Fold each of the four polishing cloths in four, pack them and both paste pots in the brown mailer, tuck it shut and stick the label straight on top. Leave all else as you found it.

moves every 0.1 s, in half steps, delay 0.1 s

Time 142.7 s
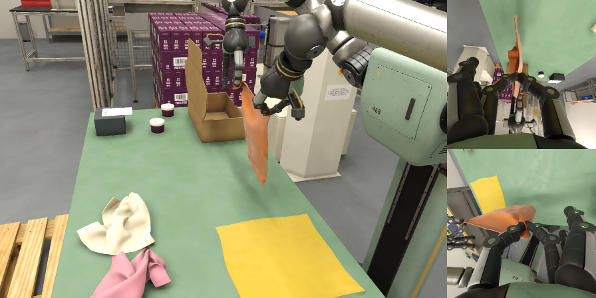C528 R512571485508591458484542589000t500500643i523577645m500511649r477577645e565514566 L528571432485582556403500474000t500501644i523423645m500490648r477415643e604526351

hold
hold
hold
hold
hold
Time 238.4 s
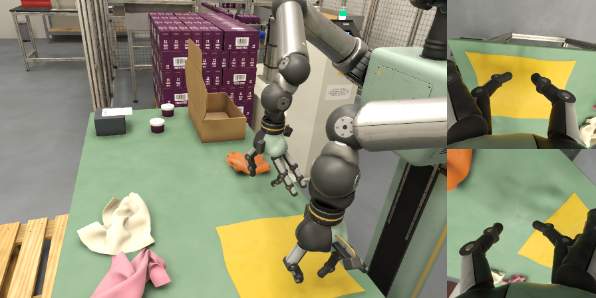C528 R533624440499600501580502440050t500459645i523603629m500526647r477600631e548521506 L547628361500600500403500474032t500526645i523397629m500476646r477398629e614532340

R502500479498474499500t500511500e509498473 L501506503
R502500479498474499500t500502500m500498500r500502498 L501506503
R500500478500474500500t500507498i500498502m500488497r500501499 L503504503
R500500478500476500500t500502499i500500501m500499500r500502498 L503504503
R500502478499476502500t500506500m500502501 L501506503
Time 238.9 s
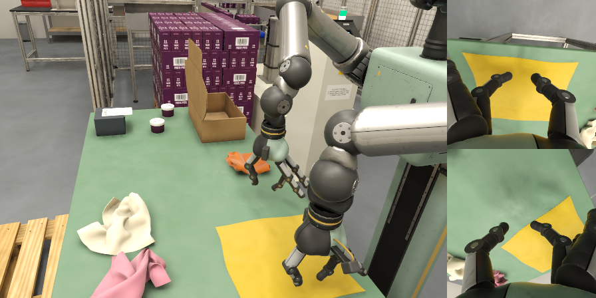C528 R533625433500600500593500462035t500469645i523602629m500522646r477600632e550520500 L547630361500600500403500474032t500526645i523397629m500476646r477398629e614533340

R502504479500474500500t500504499m500499499 L501506503
R502504479498474499500t500503500m500503500r500504496 L501506503
R500506478498474499500 L501506503
R499506480499474502500m500504501 L501506503
R501508481499474502500r500503498 L501506503
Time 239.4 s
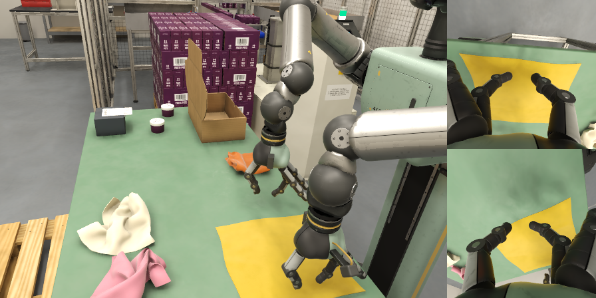C528 R532626427500600500599500486030t500474644i523602629m500522646r477600631e552521493 L546632361500600500403500474032t500526645i523397629m500476646r477398629e613534340

R501508481500474500500 L501506503e492514499
R501510481500476500500 L501506503e493518497
R500512478500474500500 L501506503e495516496
R499520480500474500500 L503506503e494512498
R500526483497476501500e494530478 L501506503
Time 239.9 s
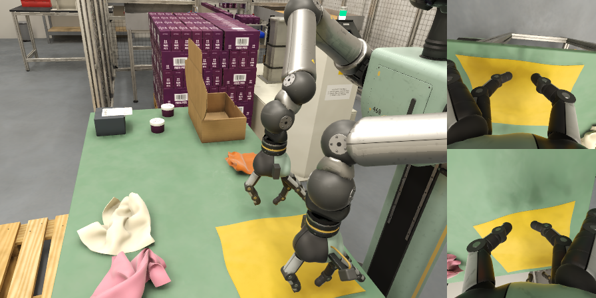C528 R532630420500600501599500513032t500474644i523602629m500524646r477602629e555524485 L546635361500600500403500474032t500526645i523397629m500476646r477398629e613537338

R499530487497480501500e484540485
R499528491500488500500e486540488 L501502503
R501516496500494500500e491526490
hold
hold
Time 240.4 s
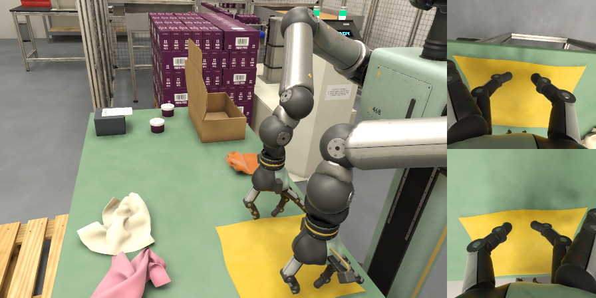C528 R531636417500600500597500526032t500474644i523602629m500524646r477602629e552530483 L546636361500600500403500474032t500526645i523397629m500476646r477398629e613538338

hold
hold
hold
R499498502
hold
hold
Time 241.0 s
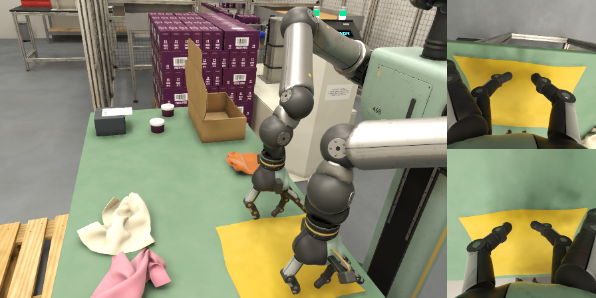C528 R531636417500600500597500526032t500474644i523602629m500524646r477602629e552530483 L546636361500600500403500474032t500526645i523397629m500476646r477398629e613538338

hold
R501502503 L501502503
R501506503 L501506503
R501512503 L502510501
R503514503 L502512501
R503516503 L501514503
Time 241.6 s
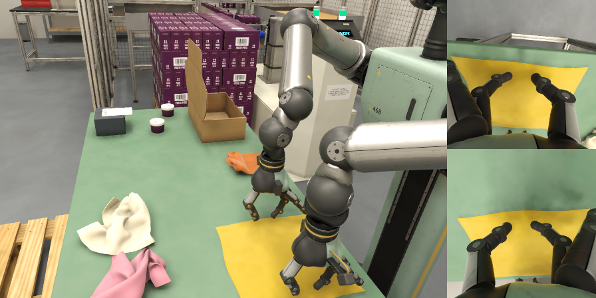C528 R531638417500600500597500526032t500474644i523602629m500524646r477603629e552532482 L546638361500600500403500474032t500526645i523397629m500476646r477398629e612539338

R501514503e492520499 L503514503
R501512503e489524500 L501512503
R501508503e491520501 L501508503
hold
hold
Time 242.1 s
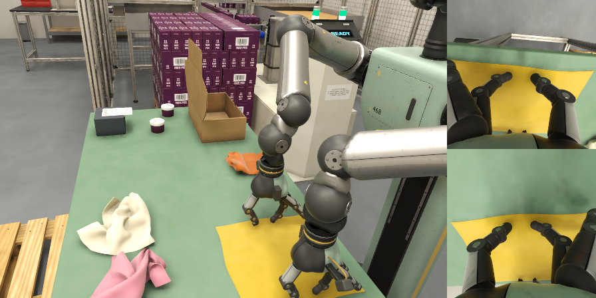C528 R531641417500600500597500526032t500474644i523602629m500523646r477603629e550535483 L546641361499600500403500474031t500525645i523397629m500476646r477398629e611540338

Rt500501501 L502504501
hold
Rm500499501 Lt500499501m500501501
Rt500504500m500496500 Lt500496500m500504500
Rt500505500m500495500
Rt500505500m500495500 Lt500495500m500505500
Rt500505500m500495500 Lm500505500
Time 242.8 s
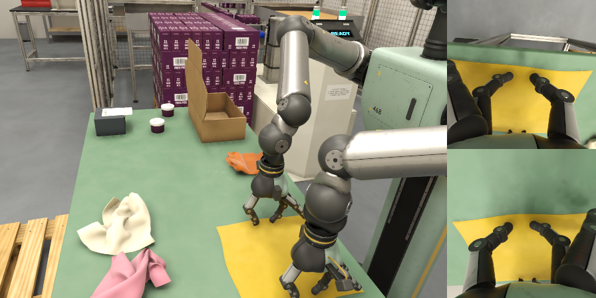C528 R531641417500600500597500526027t500476645i523602629m500521647r477603629e550536483 L546641361499600500403499474026t500523645i523397629m500479646r477398629e611540338

Rt500505500m500495500 Lt500496500
Rt500505500m500495500 Lt500496500m500504500
Rt500505500m500495500 Lm500504500
Rt500505500m500495500 Lt500497501m500504501
Rt500504500m500495500 Lt500497501m500504501
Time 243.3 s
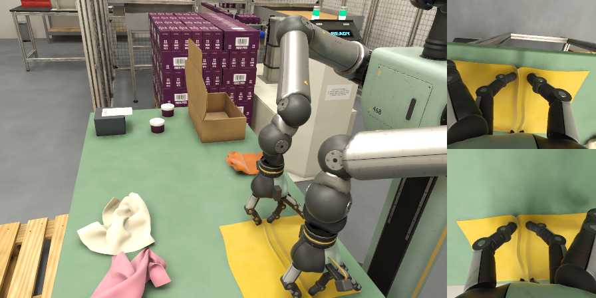C528 R531641417500600500597500526012t500484645i523602629m500514647r477603629e550536483 L546641361499600500403499474015t500518644i523397629m500485646r477398629e611540338

Rt500504500m500495500 Lt500496500m500504500
Rt500504500m500495500 Lt500495500m500505500
Rt500504500m500495500 Lt500495500m500505500
Rt500504501m500494500 Lm500504500
Rt500504500m500495500 Lt500496500m500505500
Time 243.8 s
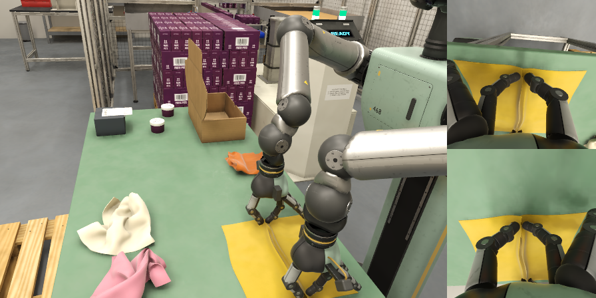C528 R531641417500600500597500526002t500488645i523602629m500508647r477603629e550536483 L546641361499600500403499474004t500513644i523397629m500491646r477398629e611540338

Rt500505500m500494500 Lt500496500m500505500
Rt500501499m500498499 Lt500496500m500505500
Rt500512495i500498502m500482491r500497502 Lt500495498i500501501m500509496r500501501
Rt500522488i500495504m500468479r500494505 Lt500483492i500504504m500525486r500503503
Rt500529483i500494505m500459470r500494505 Lt500474485i500506505m500537474r500505504
Ri500494505r500494505 Lt500472484i500507506m500540471r500506505
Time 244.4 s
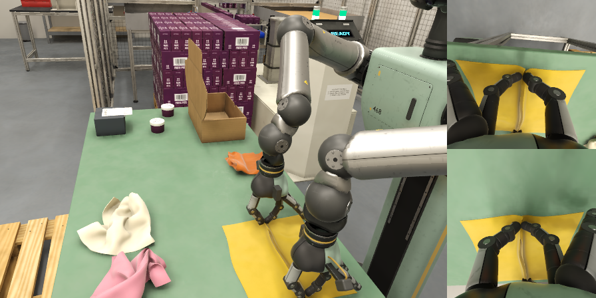C528 R531641417500600500597500526000t500490645i523601631m500506647r477600631e550536483 L546641361499600500403499474000t500511645i523398630m500494647r477398630e611540338

Ri500494505r500494505 Lt500473484i500508506r500506505
Ri500494505r500493505 Li500506504m500539471r500506505
Ri500493505r500493504 Lr500507505
Ri500496503r500493504 Li500505503r500507504
Rr500493504 L504504501498500499500i500506504r500507504
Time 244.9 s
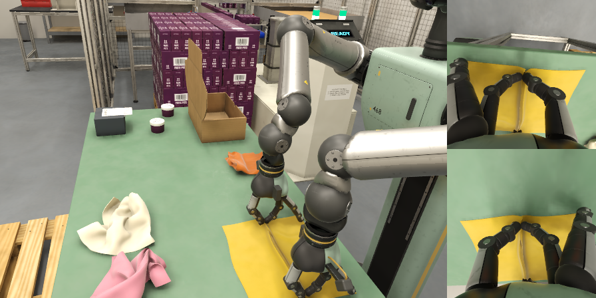C528 R531641417500600500597500526000t500490645i523591639m500506647r477589639e550536483 L546641361499600500403500474000t500510645i523410639m500494646r477408638e611540338

Ri500499501r500493504 Li500507504r500507504
Rr500493504 Lr500507504
Rr500494503 Li500502501r500507504
Li500502501r500507503
R500500504 L502500501i500502501
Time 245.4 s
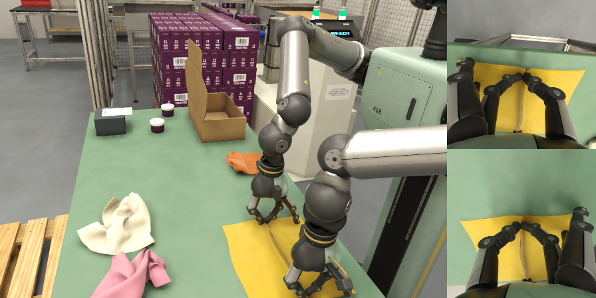C528 R531641417500600500597500526000t500490645i523589640m500506647r477580644e550536483 L546641361499600500403499474000t500510645i523417643m500494646r477418643e611540338

R500492504 L501492503501500498500
R501484503501500498500r500499500 L501484503i500502501
R503474503 L501474503501500498500
R502470505501500496500m500465473 L503470503501500496500
R502472505 L502472505i500501500
